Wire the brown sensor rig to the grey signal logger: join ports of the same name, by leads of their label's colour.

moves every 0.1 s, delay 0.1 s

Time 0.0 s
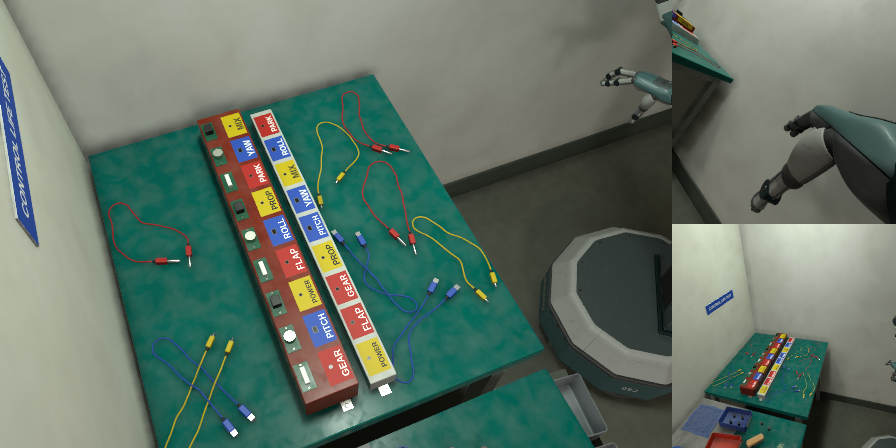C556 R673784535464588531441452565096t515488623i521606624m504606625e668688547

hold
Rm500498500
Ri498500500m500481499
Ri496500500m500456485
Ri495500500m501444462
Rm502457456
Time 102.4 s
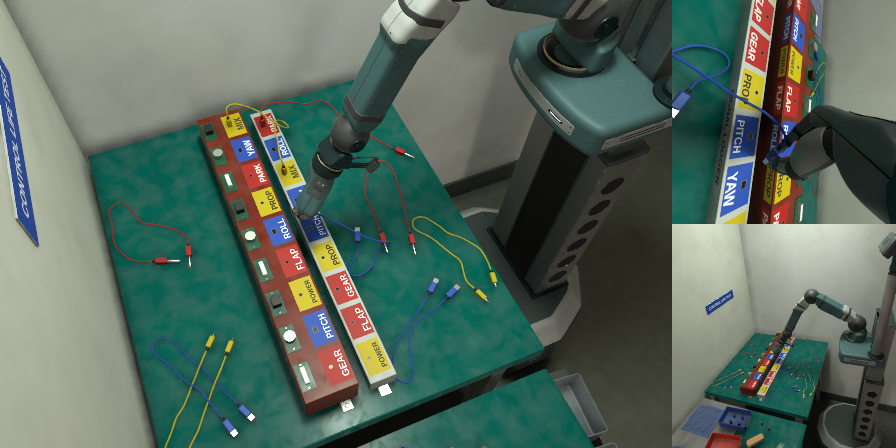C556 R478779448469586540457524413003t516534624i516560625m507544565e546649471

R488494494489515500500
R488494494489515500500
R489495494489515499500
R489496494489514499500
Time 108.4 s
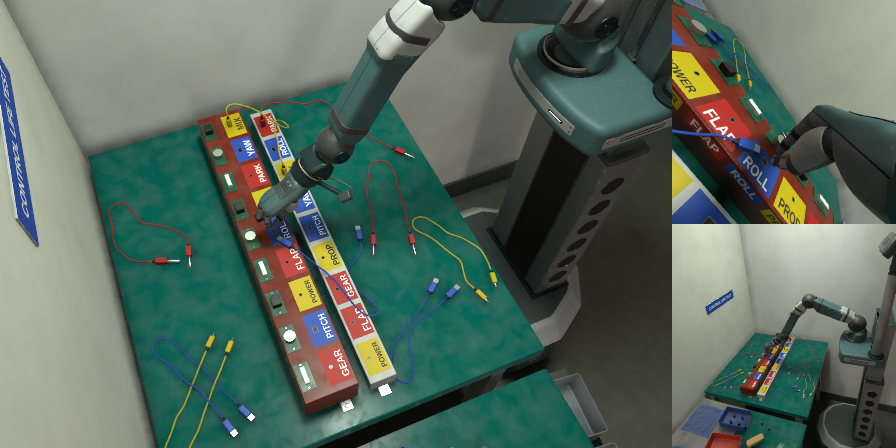C556 R464779438478597506416485448000t515539625i516554626m506543574e542658470

R509487495510488504500
R511490494510487505500
R511492493510487505500
R512494493510487504500
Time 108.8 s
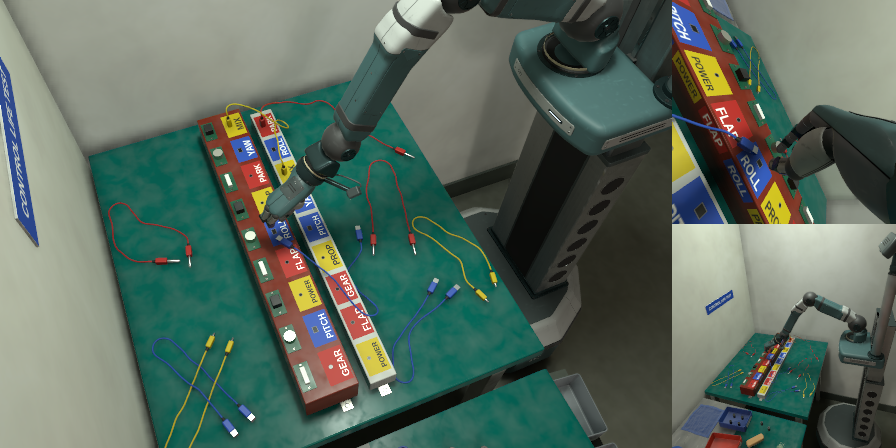C556 R467774436471595514427487433004t515533625i515560626m506543575e545653469

R512496493510487504500
R512497493510487505500
R513499493510487505500
R513500493510487505500
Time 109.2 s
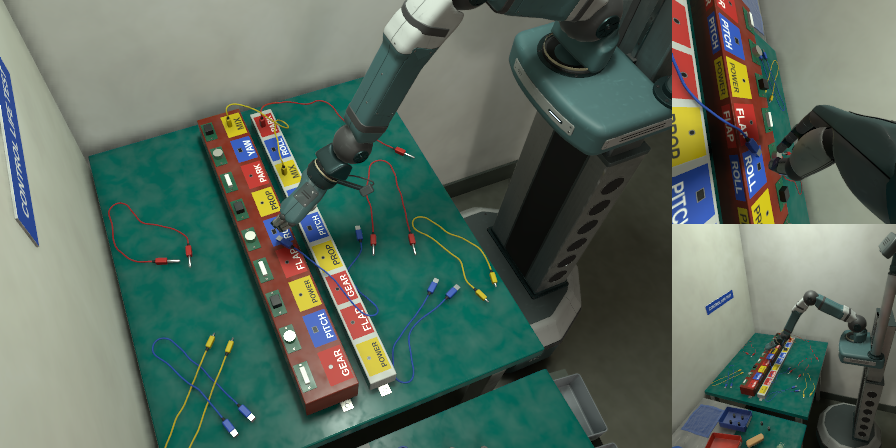C556 R472772433460589522442494418004t515533624i515561626m506543575e547650467

R512501493509487505500
R512503493509488505500
R510507495510488505500
R509511496510488505500
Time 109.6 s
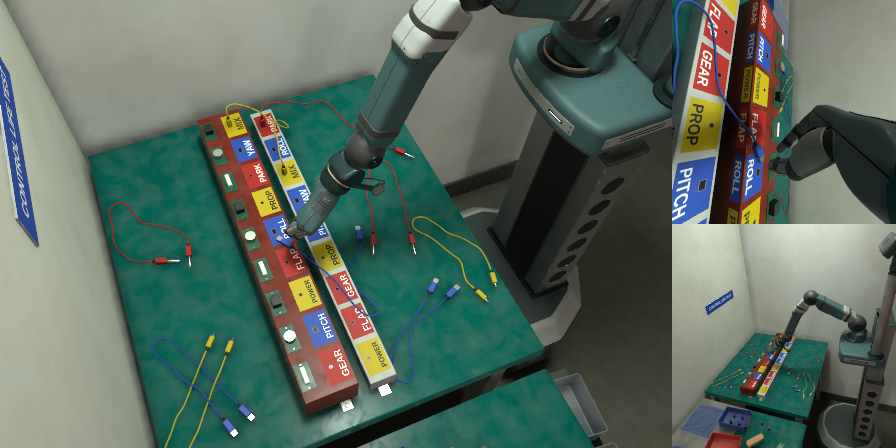C556 R477772430449582525460503409004t515533624i515561626m506543575e549649464

R506510497507491504500
hold
hold
R493503498
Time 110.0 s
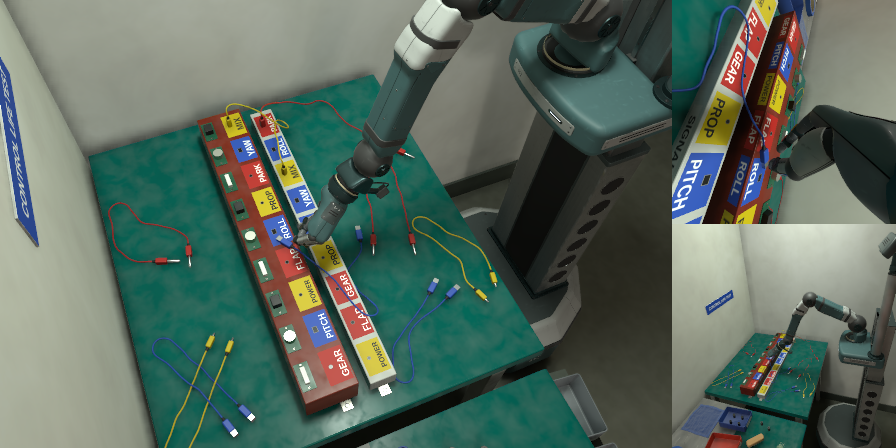C556 R479776429441576526471511405004t515533624i515561626m506543575e549651463

R486506496500501500500
R484509496
R487511497500501500500
R492512498
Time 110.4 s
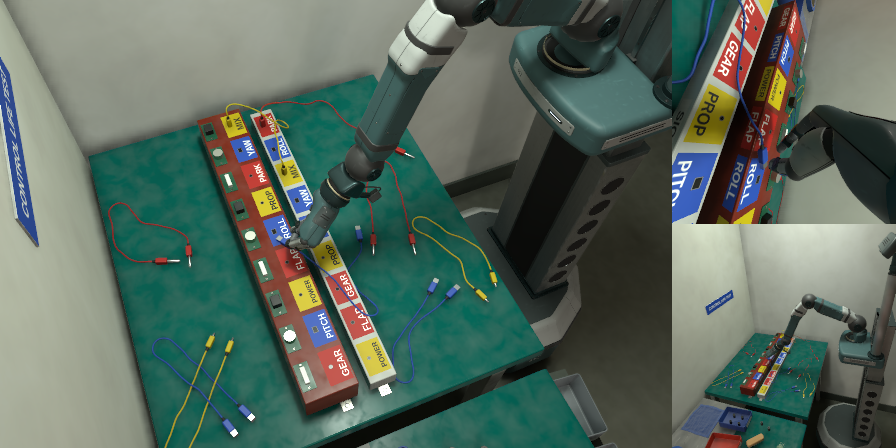C556 R474778428441576527470511405004t515533624i515561626m506543575e547655462

R496512498
R498509499
R500505500
R502502502
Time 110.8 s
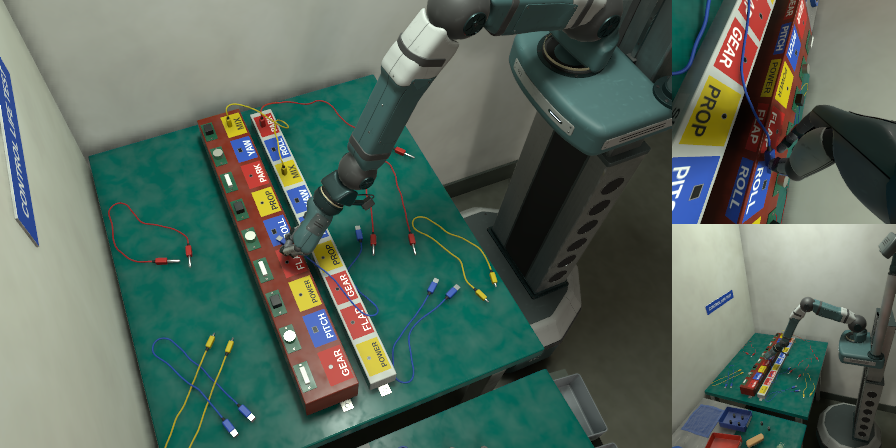C556 R471783427441576527470511405005t515533624i515561626m506543575e545660461

R503502503
R503503504500501500500t501499500
R503503504t502499500
R503503504
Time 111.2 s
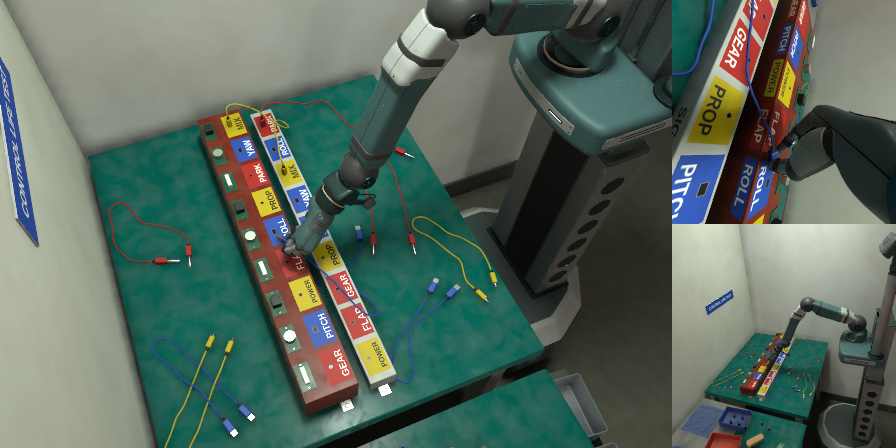C556 R472784429441576527470511405005t514532624i515561626m506543575e545660462

R502502503
R502502503t501501500
R502501503499501500500t500501500
R502502502497503501500i500500499
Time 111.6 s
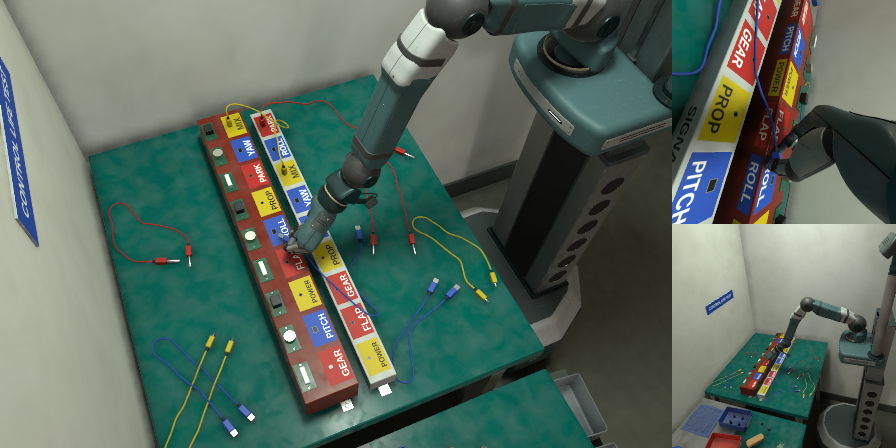C556 R473784430441576528469510405006t516532624i515561626m506543575e545660462

R501502502495504502500
R501502502496503501500
hold
hold
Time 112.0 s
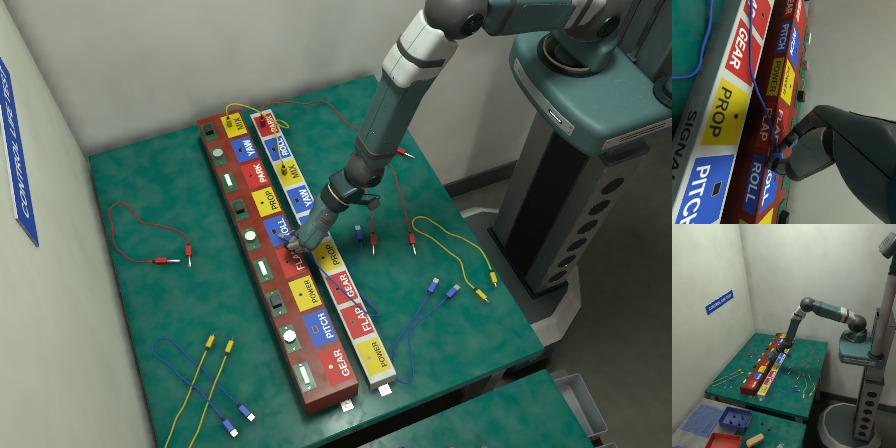C556 R474785431441576526465504406006t516532624i515561625m506543575e544661462

Rt500505500i501496500
hold
Rt500505500i501495500
Rt500502499i501497499m500500499
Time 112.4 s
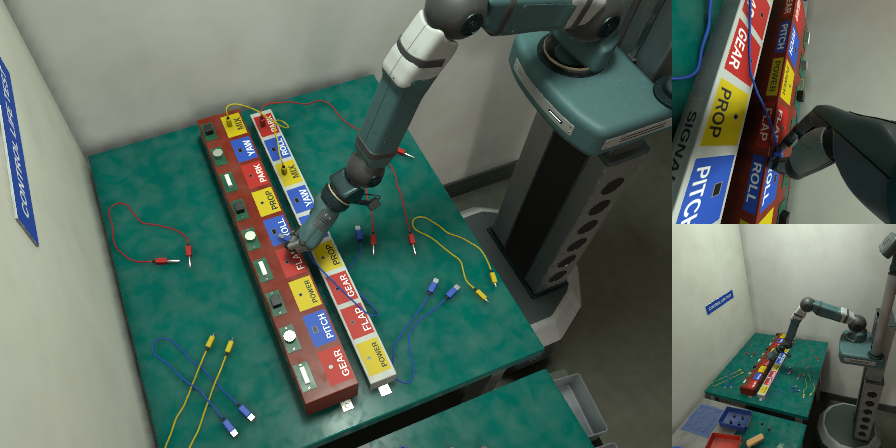C556 R474785431441577525465504406003t516534625i516561626m506543575e544661462

Rt500506498i501493498m500500498
Rt500509496i501490496m500500497
Rt500509497m500500497
Rt500509497m500500497
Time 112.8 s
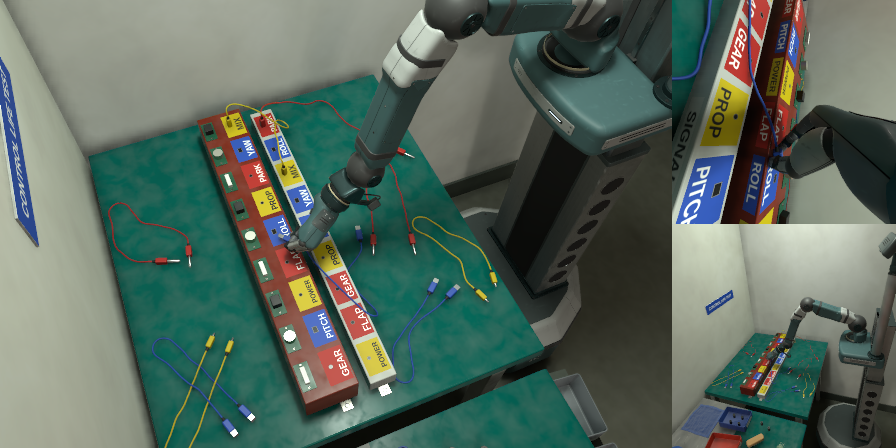C556 R474785431441577525465504406001t516536624i516560625m506543573e544661462

Rm500500497
Rm500500497
Rm500500497
hold
Rt501510497i502490497m500500497
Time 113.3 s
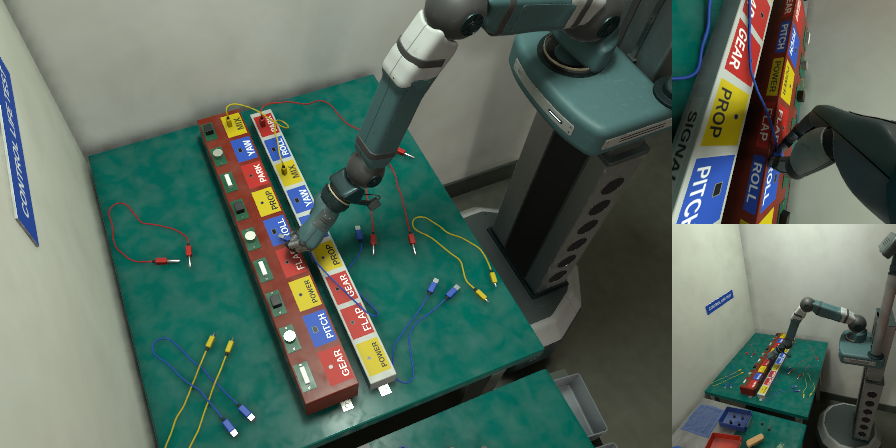C556 R474785431441577526465504406001t515536624i516559625m506544568e544661462

R500499500m500500497
R500496500m500500497
R500492500t501509498i501492498m500500497
R499487500t500506499i500495499m500501498
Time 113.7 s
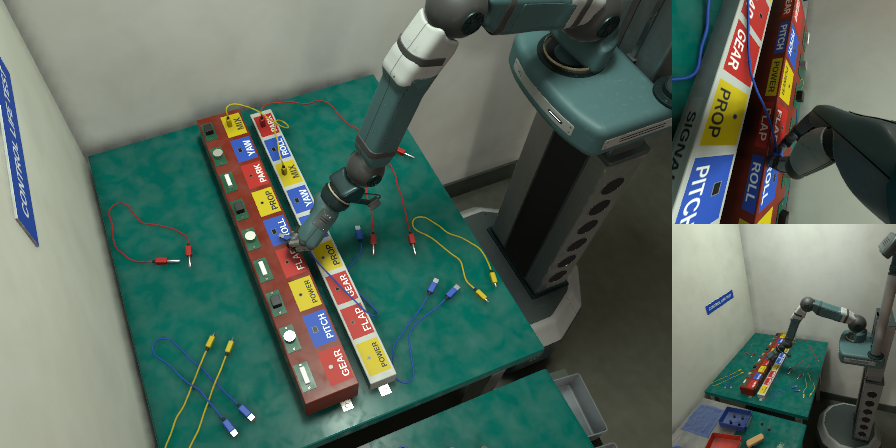C556 R474784431441577526465504406001t516536624i516559625m506544565e545660462

R499484500t500505499i500496499m500501500
R500489501m500500502
hold
hold
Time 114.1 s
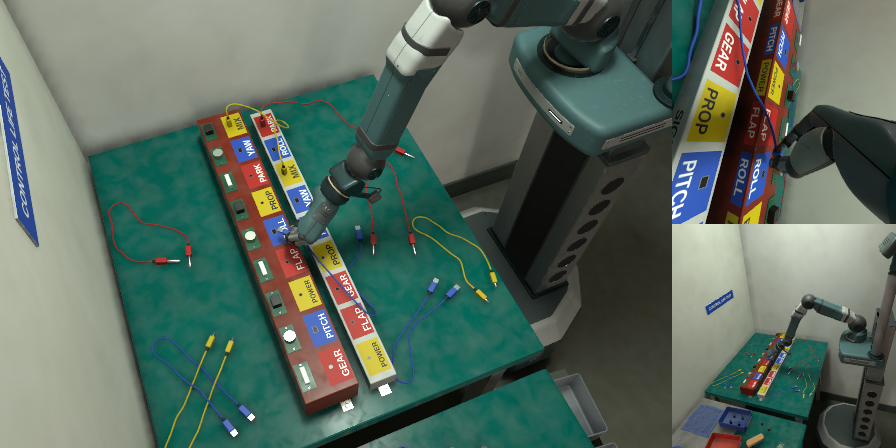C556 R474779431441577526465504406002t516535625i516559625m506544565e546656463

hold
R501496502505498495500
R502493504510496490500
R502493506512495488500m500500501
R503495508512495487500
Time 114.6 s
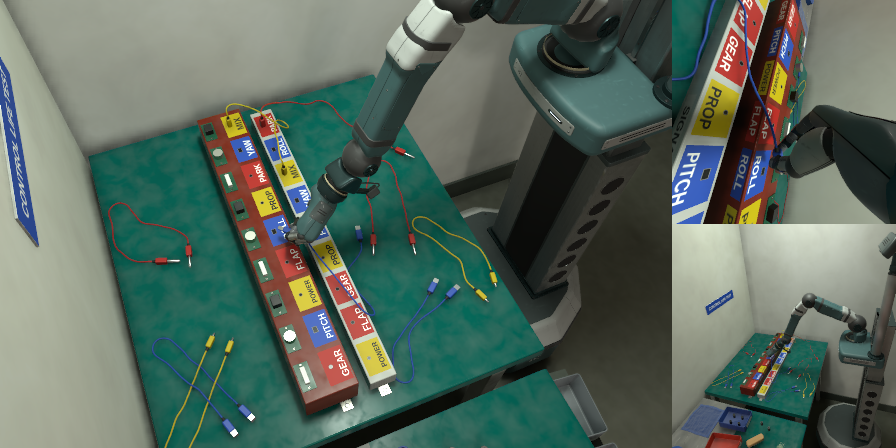C556 R474777432446579530468514406002t516535625i516559625m506544566e547653464

R504497509512495487500t501506498i501494498
R504499509511494487500t501507498i501493498
R504501509511494487500i501495498m500500499
R504502509511494486500t500505498i501496499
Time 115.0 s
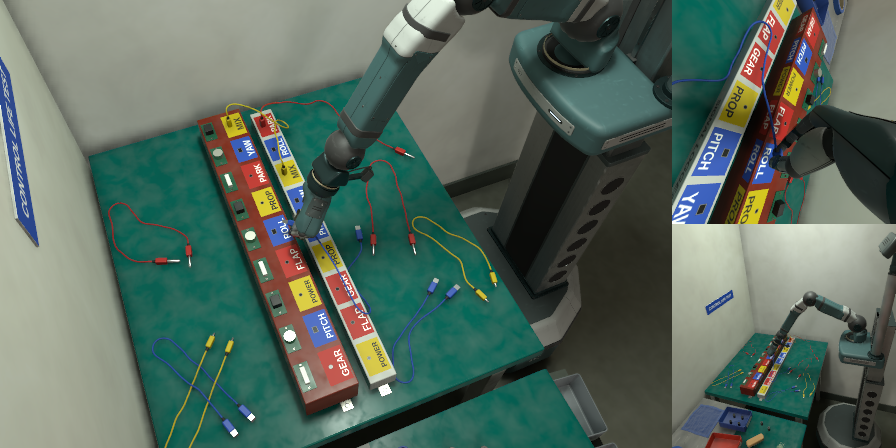C556 R477776436458581540481536409001t516535625i516559625m506544566e548651465

R504503510510494486500
R503504510509494486500m500500501
R503506509509494485500
R502507508509494485500
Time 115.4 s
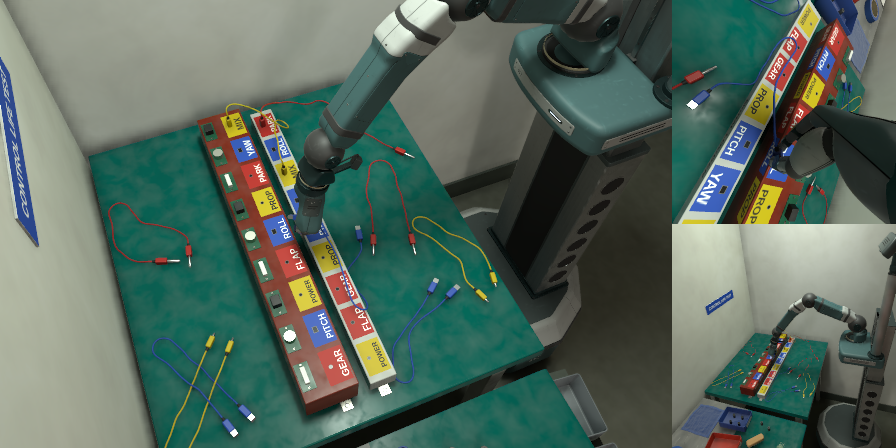C556 R479778440471582550499552414002t516536624i516560625m506544566e545655465

R501510508508494485500
R500512507507493485500
R498515505506494486500
R497516502505495488500t500506499i501493498
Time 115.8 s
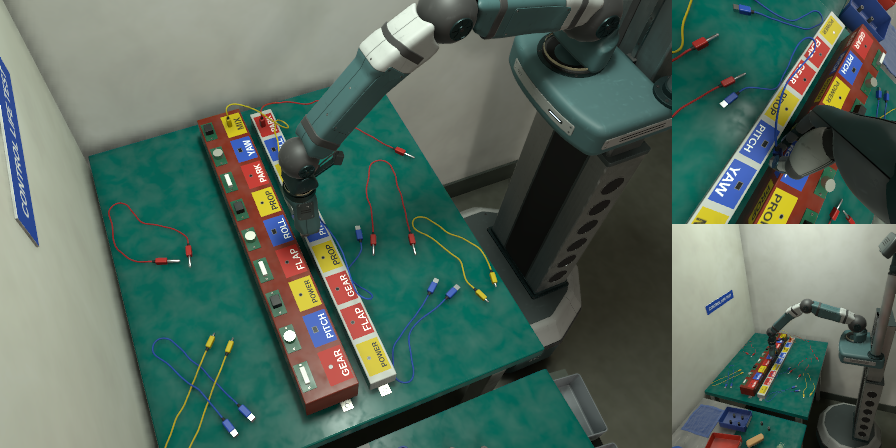C556 R480782444484580558520560423002t516536624i516560625m507544567e541667465

R498510500503497493500t500507498i501492498m500500499
R499503500t500508498i501491498m500501498
R500500500i500493498m500500497
Rt500505499i500496499m500500499
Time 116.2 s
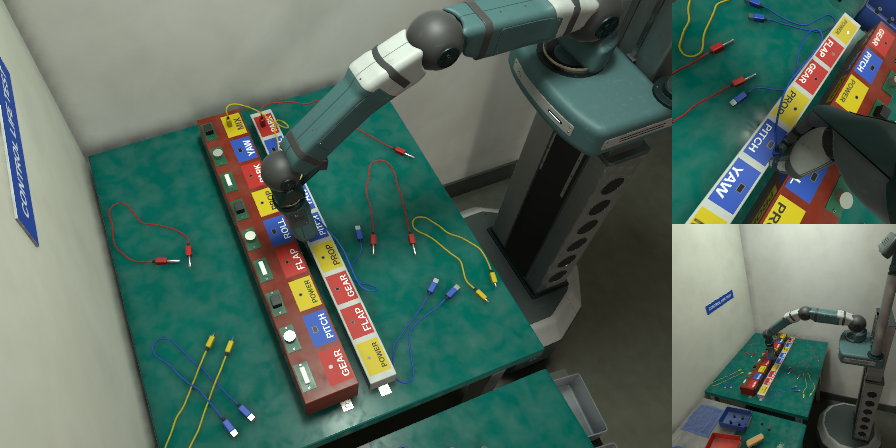C556 R479786445490578561530561427001t516536624i516559626m507544566e539678464

Rm500500501
hold
Rm500500502
R500499500500499501500
